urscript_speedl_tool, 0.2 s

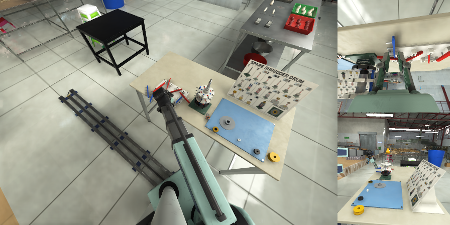R 28 712 492, 33 87 37, -75 0 66, 22. Base. Camera 783, 0 87 49, 100 0 0

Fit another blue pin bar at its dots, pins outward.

speedl(in_tool([0.017, 0.000, 0.028, 0.00, 0.00, 0.00]), a=5)
rq_move(196)
set_base([0.000, 0.000, 0.00])
